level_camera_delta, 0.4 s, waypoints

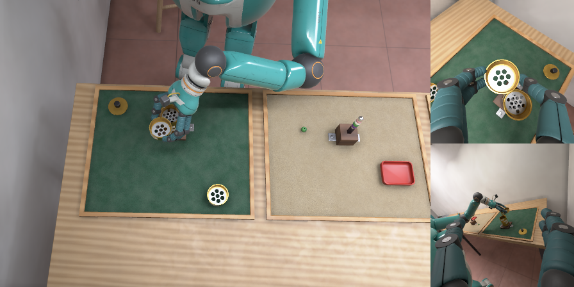R -358 808 792, 49 7 -87, -83 33 -44, 126, tips 0 -75 146, 12 74 147, -12 74 147. L -104 989 412, -52 78 -36, -57 0 82, 51, tips 0 35 145, 12 -34 146, -12 -33 147. Base. Camera 1122, 3 94 35, 100 -3 0

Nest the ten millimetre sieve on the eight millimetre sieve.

R500500500 L516503540500500500485t500491499i500508499m500507499
